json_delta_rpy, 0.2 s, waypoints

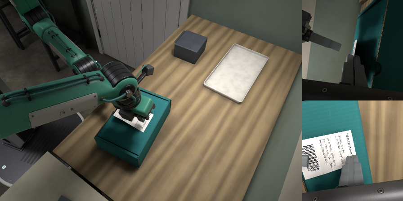R 700 -5 915, 16 19 -97, 98 -15 13, 0. L 612 26 887, 88 -46 -16, -17 1 -99, 0. Base. Camera 856 -338 1502, -21 56 -81, 94 34 -1

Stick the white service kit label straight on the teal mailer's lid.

{"right": {"position": {"x": 3.3, "y": 13.8, "z": -14.9}, "rotation": {"roll": 0.2, "pitch": -0.4, "yaw": -0.1}}, "left": {"position": {"x": -0.3, "y": 1.1, "z": -7.3}, "rotation": {"roll": 0.0, "pitch": 0.1, "yaw": 0.0}}, "base": {"forward": -0.1, "left": -0.1, "turn_left": 0.0}}
